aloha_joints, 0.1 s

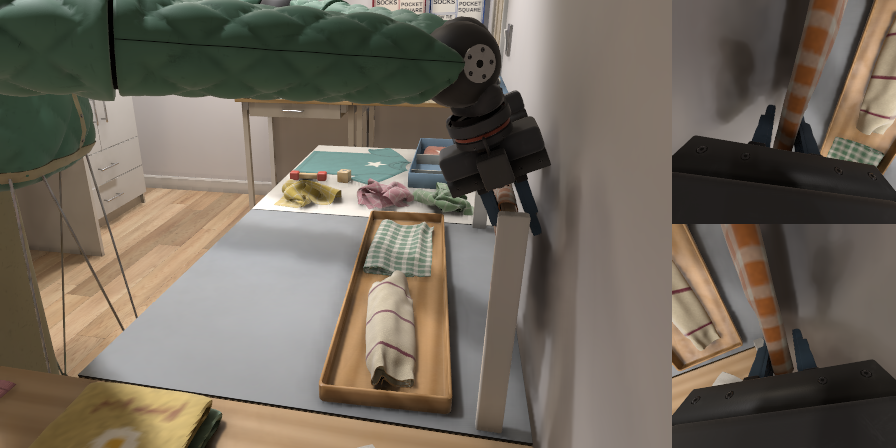R joints 94 49 -99 74 -94 61 -58, 1021 -445 243, 41 6 -91, 91 -10 41, 25. L joints 90 -5 -95 46 -100 65 -43, 1044 -245 243, 39 -15 -91, -91 10 -41, 25. Torso joints 718. Base. Camera 876 -1062 494, -11 92 -38, 99 12 -1
[1.578, -0.091, -1.652, 0.802, -1.749, 1.135, -0.750, 0.23, 1.637, 0.852, -1.727, 1.289, -1.641, 1.059, -1.016, 0.22, 0.718, 0.000, 0.000, 0.000]

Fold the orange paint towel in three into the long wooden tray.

[1.577, -0.096, -1.649, 0.786, -1.745, 1.137, -0.762, 0.30, 1.637, 0.847, -1.725, 1.279, -1.637, 1.062, -1.022, 0.31, 0.718, 0.000, 0.000, 0.000]
